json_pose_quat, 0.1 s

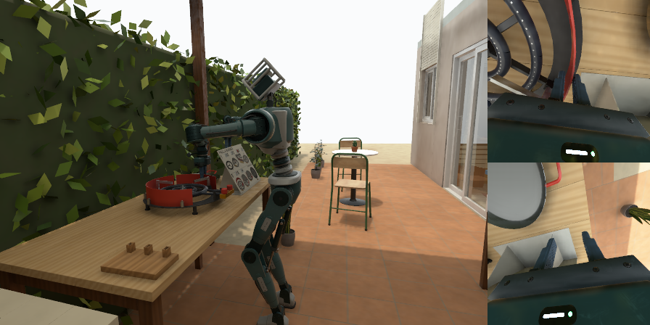R 439 -364 235, -1 1 -100, -5 -100 -1, 50. L 417 119 113, 0 0 -100, -14 -99 0, 16. Base. Camera -362 1671 471, 31 -94 -16, -95 -31 -3
{"right": {"position": [0.439, -0.364, 0.235], "rotation": [0.004, -1.000, 0.024, 0.004], "gripper": 0.050}, "left": {"position": [0.417, 0.119, 0.113], "rotation": [0.001, -0.998, 0.069, -0.001], "gripper": 0.016}, "base": [0.000, 0.000, 0.000]}

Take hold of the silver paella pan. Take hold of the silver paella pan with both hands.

{"right": {"position": [0.455, -0.365, 0.219], "rotation": [0.002, -0.999, 0.028, -0.027]}, "left": {"position": [0.417, 0.118, 0.132]}}
